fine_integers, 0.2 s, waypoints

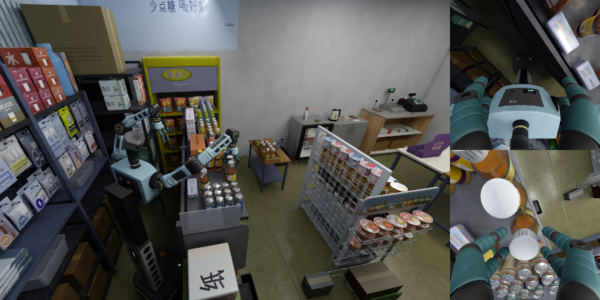R 399 -564 196, -1 0 -100, 27 -96 0, 53, tips 18 -34 131, 19 34 131, -19 34 131, -19 -35 131. L 286 -17 299, 0 0 -100, 0 -100 0, 112, tips 19 66 131, 19 -66 131, -19 -66 131, -19 66 131. Base. Camera -554 -1062 926, 75 43 -50, 50 -87 0
39901,-56403,19584,-31107,-4310,111,5270,1818,-3442,13053,1857,3448,13085,-1857,3396,13099,-1857,-3458,13067,28567,-1748,29947,31410,28,-12,11170,1857,6611,13103,1857,-6615,13100,-1857,-6615,13100,-1857,6615,13100,0,0,0

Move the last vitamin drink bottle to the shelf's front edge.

39763,-56353,21003,-31338,-4202,-83,5333,1853,-3507,13050,1857,3459,13090,-1857,3385,13107,-1857,-3419,13064,28524,-1752,29963,31417,28,2,11170,1857,6611,13103,1857,-6615,13100,-1857,-6615,13100,-1857,6615,13100,1,-2,-3
